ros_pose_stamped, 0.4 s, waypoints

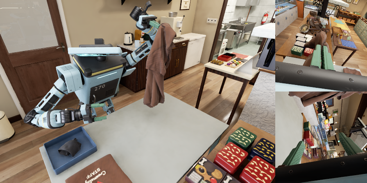R 438 -206 1079, 50 86 3, -1 -3 100, 87. L 463 207 1520, 96 0 -26, -1 -100 -1, 5. Base. Camera 1108 -527 1649, -64 57 -51, 66 75 0
right_pose: {position: {x: 0.4377, y: -0.2060, z: 1.0787}, orientation: {x: 0.182, y: 0.672, z: 0.694, w: 0.186}}
right_gripper: {position: 0.0866}
left_pose: {position: {x: 0.4628, y: 0.2069, z: 1.5196}, orientation: {x: -0.795, y: 0.006, z: -0.606, w: 0.002}}
left_gripper: {position: 0.0046}
base: {forward: 0.0000, left: 0.0000, turn_left: 0.000}

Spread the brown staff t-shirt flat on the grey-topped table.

right_pose: {position: {x: 0.4384, y: -0.2028, z: 1.0833}, orientation: {x: 0.193, y: 0.673, z: 0.694, w: 0.166}}
left_pose: {position: {x: 0.4637, y: 0.2060, z: 1.5176}, orientation: {x: -0.795, y: 0.020, z: -0.606, w: -0.009}}
left_gripper: {position: 0.0041}
base: {forward: -0.0001, left: 0.0000, turn_left: 0.000}
